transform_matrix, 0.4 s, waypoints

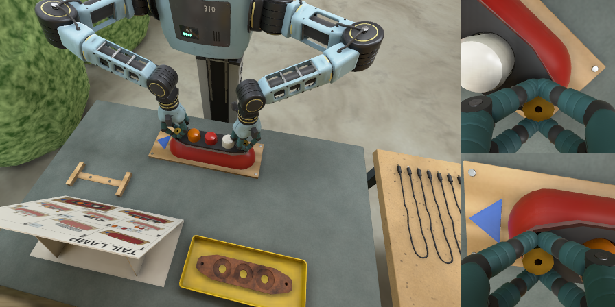R 389 -27 922, 0 0 -100, -17 99 0, 0, tips 19 -7 131, 19 7 131, -19 8 131, -19 -6 131. L 386 216 921, -1 0 -100, -67 74 0, 0, tips 19 4 129, 19 -4 129, -19 -4 129, -19 4 130. Base. Camera 834 261 1570, -52 -11 -85, -23 97 1
right matrix: -0.985 -0.171 0.000 0.389 -0.171 0.985 -0.005 -0.027 0.001 -0.005 -1.000 0.922; gripper: 0.000; thumb: 0.019 -0.007 0.131; index: 0.019 0.007 0.131; middle: -0.019 0.008 0.131; ring: -0.019 -0.006 0.131
left matrix: -0.744 -0.668 -0.006 0.386 -0.668 0.744 -0.001 0.216 0.005 0.003 -1.000 0.921; gripper: 0.000; thumb: 0.019 0.004 0.129; index: 0.019 -0.004 0.129; middle: -0.019 -0.004 0.129; ring: -0.019 0.004 0.130
base: 0.000 0.000 0.000

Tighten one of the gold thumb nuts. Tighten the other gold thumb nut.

right matrix: -0.473 -0.881 0.002 0.388 -0.881 0.473 0.000 -0.028 -0.001 -0.002 -1.000 0.924; gripper: 0.014; thumb: 0.018 -0.014 0.131; index: 0.019 0.015 0.131; middle: -0.019 0.014 0.131; ring: -0.019 -0.016 0.131
left matrix: 0.073 -0.997 -0.002 0.385 -0.997 -0.073 0.002 0.216 -0.002 0.002 -1.000 0.922; gripper: 0.018; thumb: 0.019 0.016 0.132; index: 0.019 -0.017 0.131; middle: -0.019 -0.017 0.131; ring: -0.019 0.017 0.131
